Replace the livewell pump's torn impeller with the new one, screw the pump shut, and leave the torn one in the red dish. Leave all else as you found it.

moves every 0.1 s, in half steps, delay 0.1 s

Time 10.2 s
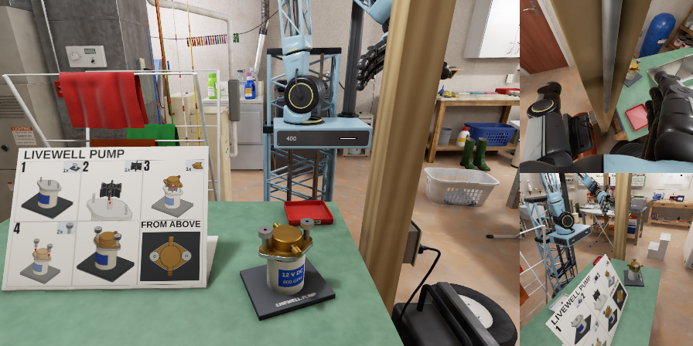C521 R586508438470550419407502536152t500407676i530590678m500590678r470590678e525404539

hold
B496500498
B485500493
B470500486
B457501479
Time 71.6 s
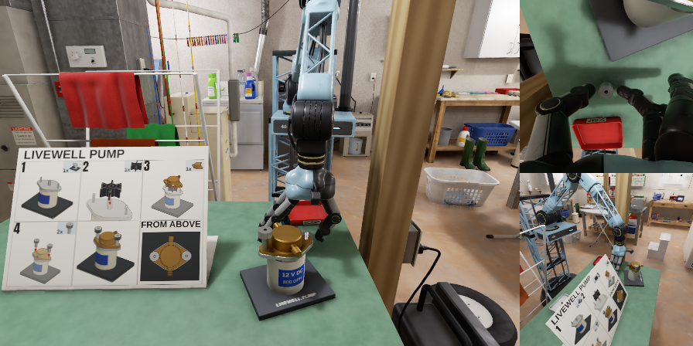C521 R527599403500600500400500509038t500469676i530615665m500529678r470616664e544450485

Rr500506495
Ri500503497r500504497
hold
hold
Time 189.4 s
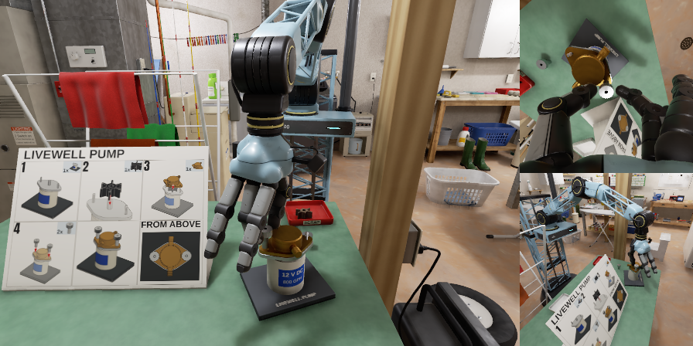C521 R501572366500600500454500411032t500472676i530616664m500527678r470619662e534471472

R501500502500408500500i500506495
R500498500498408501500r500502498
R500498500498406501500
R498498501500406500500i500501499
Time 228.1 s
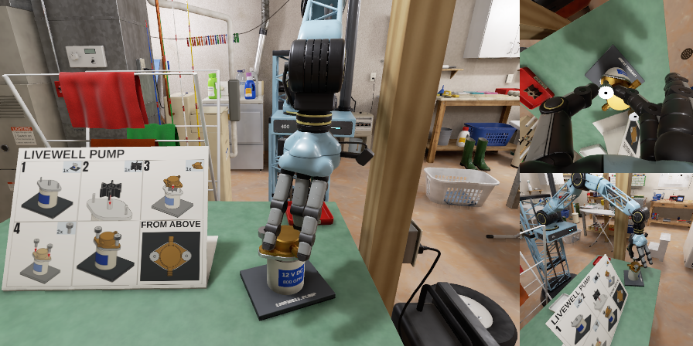C521 R522572373500600500452500412024t500474675i530606672m500522678r470608670e545459478

R500500500500500500500t500499500i500498502m500500499
Rt500497500i500499501m500502500
Rm500503500
R501500502500494500500m500502500
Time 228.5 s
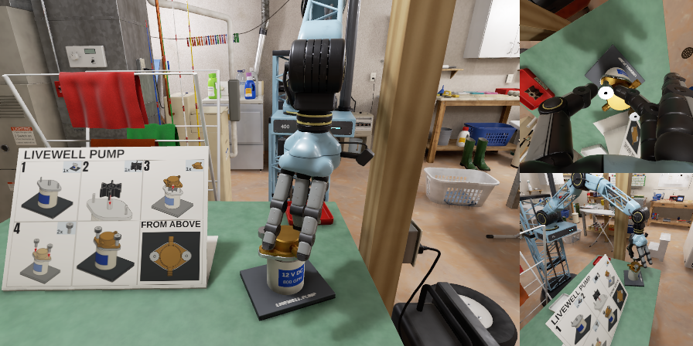C521 R522572373500600500452500413027t500473675i530605672m500523678r470608670e545459478

R500500500500462500500i500509494m500503500r500507495
R498500501500428500500i500511492r500511491
R496498500500410500500i500508494r500510492e474498503
R498498501500406500500i500511491r500509493
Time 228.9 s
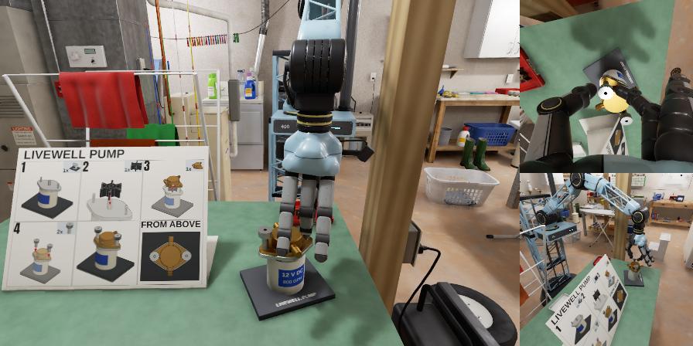C521 R522572373500600500491500400032t500471675i530611668m500526678r470614666e541459479

R500500500500406500500i500511491r500509492
R500500500500408500500i500509493r500509493
R498500501500408500500i500506495r500505496
R501498502500408500500i500505496r500505496
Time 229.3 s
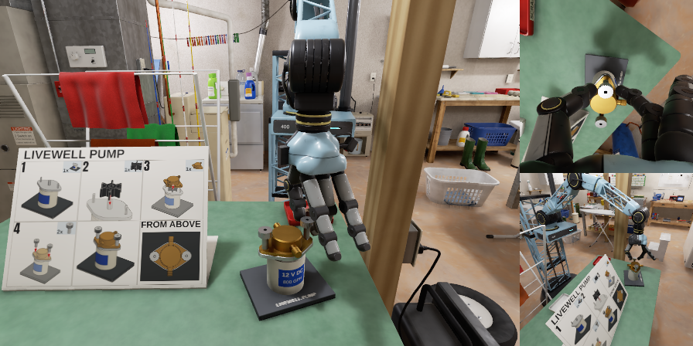C521 R522572373500600500555500416032t500471675i530617664m500526678r470622659e535458479

R500498500500406500500i500505496
R498498501500406500500i500505496
R500500500500408500500i500505495r500502498
R498500501500408500500
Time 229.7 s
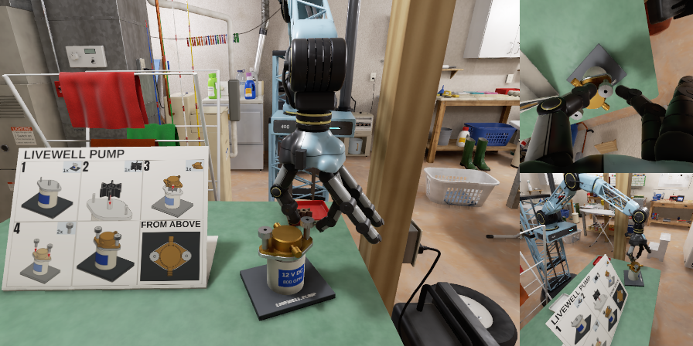C521 R522572373500600500592500461032t500471675i530621660m500526678r470623659e530458480

R498500501500408500500i500504496
R498500501500408500500i500503497
R500500500500408500500i500503497
R502500499500406500500
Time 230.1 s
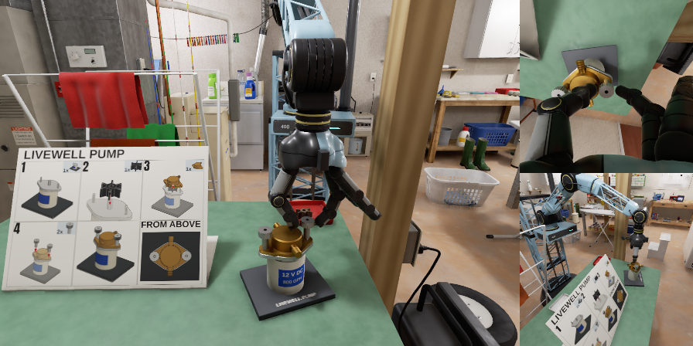C521 R522572373500600500594500534032t500471675i530620661m500526678r470623659e521460481

R499500498498406501500i500503497
R498498501498408501500t500501500i500506495m500498500r500502498
R500498500500408500500t500504500m500495500
R500500500500412500500
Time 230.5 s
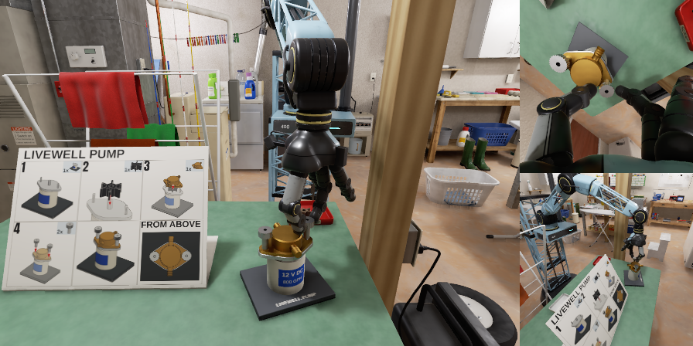C521 R522572373500600500553500585029t500472675i530622660m500525678r470622659e515461481

R500502500500438500500t500504500m500495500
Rt500504501m500499500
R500500500500526500500t500501500i500500499m500496499r500502498
R500500500500570500500t500503499i500497502m500491497r500499501
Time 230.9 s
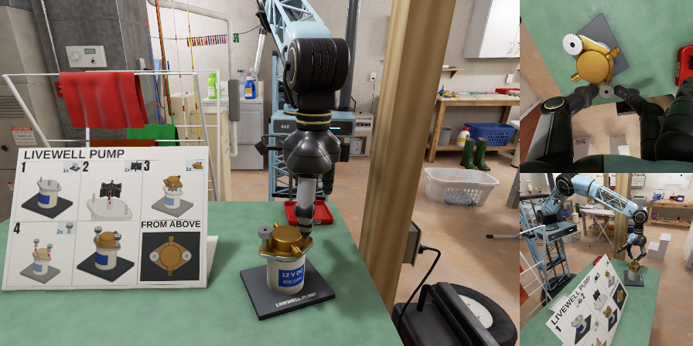C521 R522572373500600500534500594024t500476676i530624658m500523679r470622659e513462481

R502498499500592500500t500506497i500493506m500486495r500495504
R502498499499594498500i500493506r500492506
R500500500499594498500t500508497i500494505m500486495r500491507
R500498500500594500500i500494504r500492506
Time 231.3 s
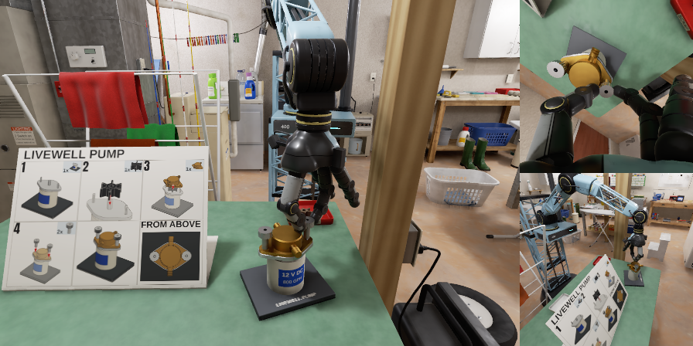C521 R522572373500600500580500561021t500476675i530615666m500521678r470615665e518460481

R500498500500594500500r500492505e538492495
R499498498500592500500i500498501m500487496r500495503
R500498500500592500500r500496502
R500498500500592500500i500503498r500494503
